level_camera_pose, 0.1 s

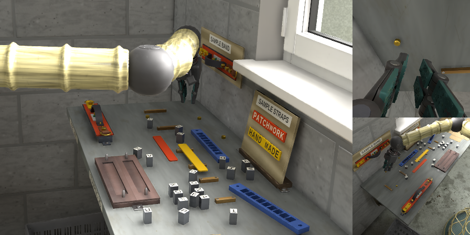R 61 524 1799, 7 89 45, -98 -1 18, 22. Camera 612, 1 32 95, 100 -4 0
R515631700507589545402499518022

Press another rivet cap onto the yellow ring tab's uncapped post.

R523636700511587549403499523022
